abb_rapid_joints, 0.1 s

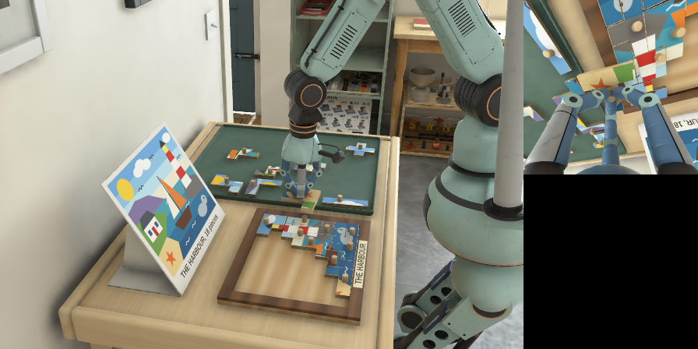R joints -33 22 119 -9 33 -9, 348 225 80, 2 -1 -100, 65 76 0, 7, tips 0 -10 146, 11 6 146, -10 6 147. Torso joints 291. Base. Camera 8 1284 729, 33 -81 -48, -93 -38 -1
MoveAbsJ [-32.6,22.0,119.0,-9.2,32.9,-9.0], vmax, fine, tool0;
g_MoveTo 6.8;
Set_thumb [0.0,-10.3,146.2];
Set_index [11.0,5.7,146.4];
Set_middle [-9.9,5.9,146.6];
Set_torso [291.1];
Set_base [0.0,0.0,0.0];

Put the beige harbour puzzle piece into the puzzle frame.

MoveAbsJ [-40.8,23.5,117.5,-9.2,33.7,19.1], vmax, fine, tool0;
g_MoveTo 0.0;
Set_thumb [0.0,-2.0,141.8];
Set_index [0.4,-0.5,140.5];
Set_middle [1.2,-0.5,140.0];
Set_base [0.1,0.0,0.0];
